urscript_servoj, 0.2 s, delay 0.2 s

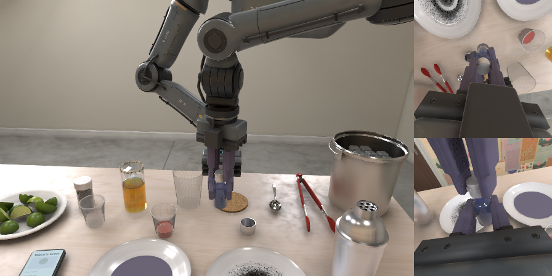R joints 13 32 -85 103 56 -20 -155, 419 -39 152, 91 33 -26, 34 -94 0, 29. L joints 83 3 -105 87 -75 -6 169, 418 -39 201, 0 0 -100, -10 -99 0, 23. Torso joints 708. Base. Camera 987 182 545, -84 -37 -40, -41 91 0
servoj([0.2260, 0.5593, -1.4858, 1.7946, 0.9775, -0.3423, -2.7130]) # right
rq_move(177) # right
servoj([1.4559, 0.0444, -1.8248, 1.5187, -1.3088, -0.0982, 2.9416]) # left
rq_move(192) # left
set_torso([0.708])
set_base([0.000, 0.000, 0.0000])

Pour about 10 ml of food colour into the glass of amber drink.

servoj([0.2271, 0.5561, -1.4851, 1.7952, 0.9775, -0.3449, -2.7157]) # right
rq_move(255) # right
rq_move(255) # left
